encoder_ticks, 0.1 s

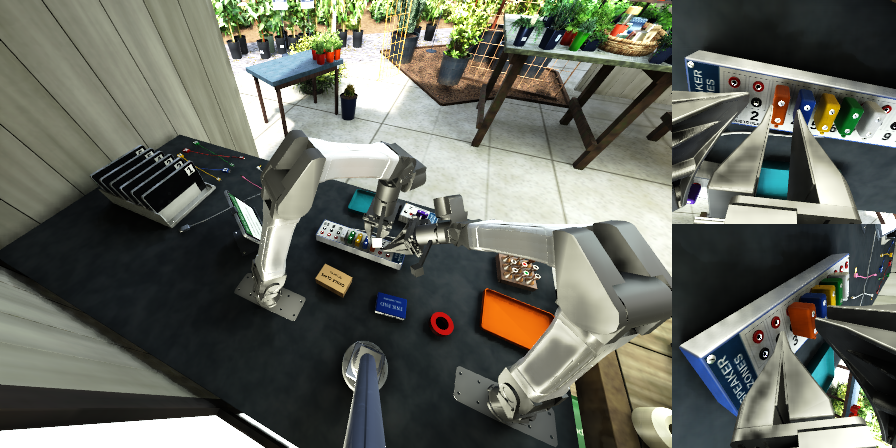R joints 35 17 121 4 48 49, 304 38 55, -1 81 -59, -1 59 81, 0. L joints 37 20 90 71 90 38, 300 82 80, -2 1 -100, 0 100 1, 21. Camera -91 30 639, 57 25 -79, 40 -92 0
2444,2247,3420,2099,2594,2606,0,2473,2281,3069,2854,3070,2476,21

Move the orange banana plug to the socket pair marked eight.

2444,2247,3420,2094,2596,2608,0,2473,2281,3069,2854,3070,2478,21
